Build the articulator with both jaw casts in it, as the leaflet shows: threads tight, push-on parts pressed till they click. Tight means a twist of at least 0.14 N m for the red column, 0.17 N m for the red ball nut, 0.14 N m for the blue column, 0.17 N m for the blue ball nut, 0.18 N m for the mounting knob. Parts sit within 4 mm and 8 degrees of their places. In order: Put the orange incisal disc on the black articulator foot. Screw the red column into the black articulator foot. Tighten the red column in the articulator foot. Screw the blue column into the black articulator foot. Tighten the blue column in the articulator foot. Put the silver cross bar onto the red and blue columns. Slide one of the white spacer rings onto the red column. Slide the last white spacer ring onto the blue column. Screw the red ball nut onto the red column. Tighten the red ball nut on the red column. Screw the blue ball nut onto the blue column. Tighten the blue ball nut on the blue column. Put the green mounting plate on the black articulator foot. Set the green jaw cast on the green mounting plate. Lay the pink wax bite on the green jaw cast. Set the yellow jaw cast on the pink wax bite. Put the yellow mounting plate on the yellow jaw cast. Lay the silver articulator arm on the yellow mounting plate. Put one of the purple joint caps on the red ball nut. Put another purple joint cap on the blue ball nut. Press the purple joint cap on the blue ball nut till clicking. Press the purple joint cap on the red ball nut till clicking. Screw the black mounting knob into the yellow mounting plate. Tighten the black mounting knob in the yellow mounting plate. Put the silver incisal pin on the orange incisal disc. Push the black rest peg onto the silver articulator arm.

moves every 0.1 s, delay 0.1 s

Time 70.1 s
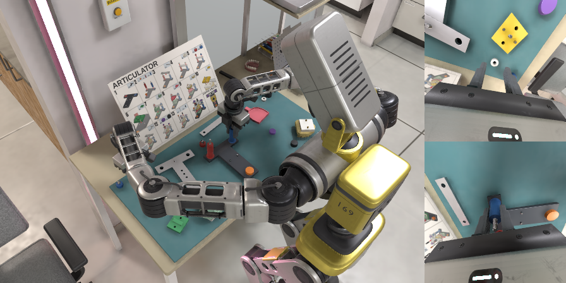C549 R514764489500600500561500421021e582715514 L430768445501600500437500423038e462701382

hold
hold
R500500500500500500510
hold
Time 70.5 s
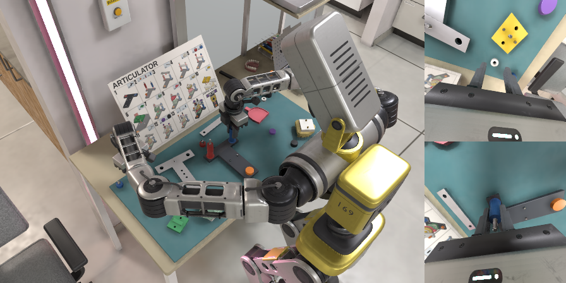C549 R514764489500600500558500418022e582715513 L430768445501600500437500423038e462701382

hold
hold
R500500500500487500500
R500500500500463500500
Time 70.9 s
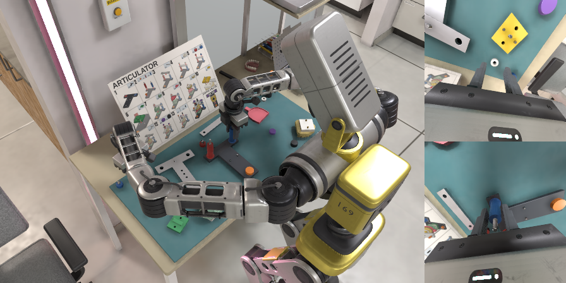C549 R514764489500600500564500423031e582715514 L430768445501600500437500423038e462701382

R500500500500447500500
R500500500500442500500
R500500500500442500500
R500500500500442500500
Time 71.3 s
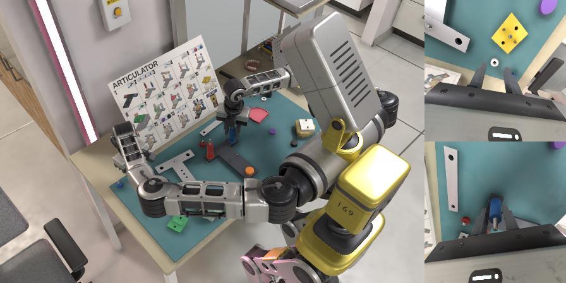C549 R514765489500600500600500495031e581712514 L430768445500600500437500423038e462701382

R500500500500441500500
R500500500500441500500
R500500500500442500500
R500500500500442500500
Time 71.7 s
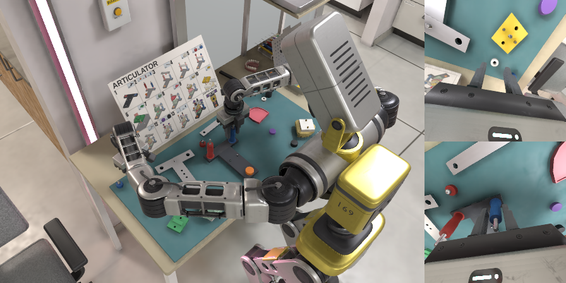C549 R514764489500600500567500574031e581709515 L430768445500600500437500423038e462701382

R500500500500441500500
R500500500500441500500
R500500500499441500500
R500500500499441500500
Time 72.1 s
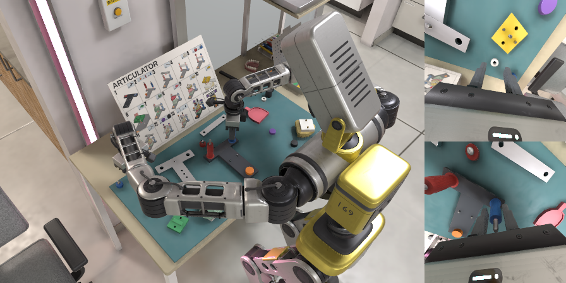C549 R514764488500600500485500599031e581707515 L430768445501600500437500423038e462701382

R500500501500442500500
R500500500500442500500
R500499500500441500500
R500500500500441500500
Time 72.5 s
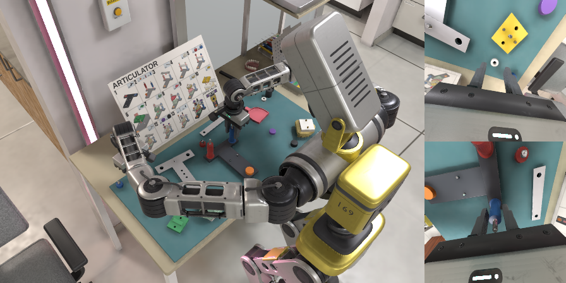C549 R514764489500600500414500551031e581705516 L430768445501600500437500423038e462701382

R500500500500442500500
R500500500500442500500
R500500500500441500500
R500500500500441500500
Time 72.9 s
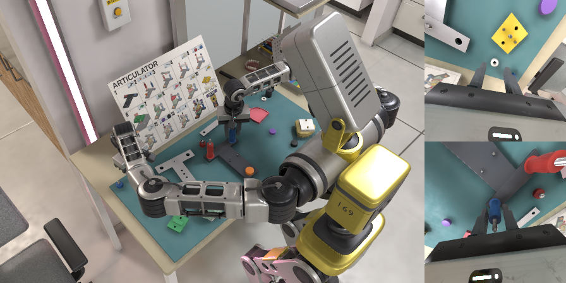C549 R514764489500600500406500466031e581703516 L430768445501600500437500423038e462701382

R500500500500442500500
R500500500500442500500
R500500500500441500500
R500500500500441500500
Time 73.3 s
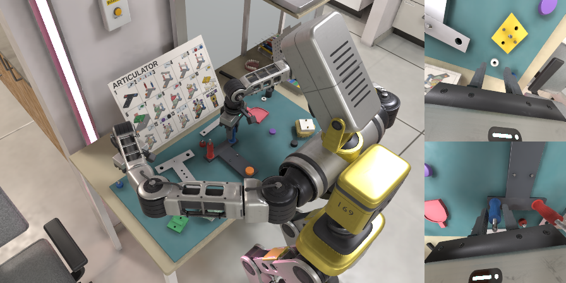C549 R514764489499600500466500406031e581702516 L430768445501600500437500423038e462701382

R500500500500455500484
R500500500500478500500
hold
hold
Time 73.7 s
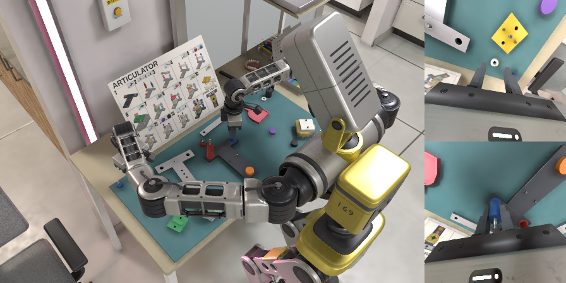C549 R514765489499600500507500400021e581701516 L430768445501600500437500423038e462701382

R500500500500514499500
R500500500500537499492
R500500500500553500500
R500500500500558500500
